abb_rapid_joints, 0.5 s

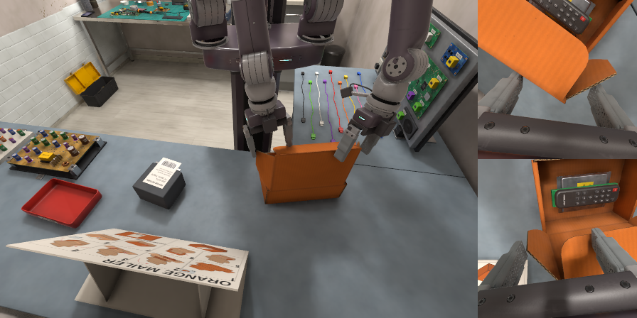R joints -18 44 1 108 29 18 -18, 472 -18 209, 13 20 -97, -18 97 18, 94. L joints 6 48 -6 106 26 26 -4, 516 198 220, 16 -17 -97, -40 89 -22, 94. Torso joints 786. Base. Camera 913 -120 659, -66 2 -75, 4 100 -2
T_ROB_R: MoveAbsJ [-18.3,43.7,1.2,108.1,29.2,18.0,-18.3], vmax, fine, tool0;
T_ROB_R: g_MoveTo 93.5;
T_ROB_L: MoveAbsJ [6.4,47.8,-5.6,106.2,25.7,25.8,-4.3], vmax, fine, tool0;
T_ROB_L: g_MoveTo 93.8;
Set_torso [786.2];
Set_base [0.0,0.0,0.0];

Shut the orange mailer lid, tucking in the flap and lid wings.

T_ROB_R: MoveAbsJ [-21.5,47.0,-0.8,105.2,19.6,20.4,-2.2], vmax, fine, tool0;
T_ROB_R: g_MoveTo 39.7;
T_ROB_L: MoveAbsJ [3.7,46.9,-4.7,107.5,28.6,24.1,-4.8], vmax, fine, tool0;
T_ROB_L: g_MoveTo 93.7;
Set_base [0.1,0.1,0.0];
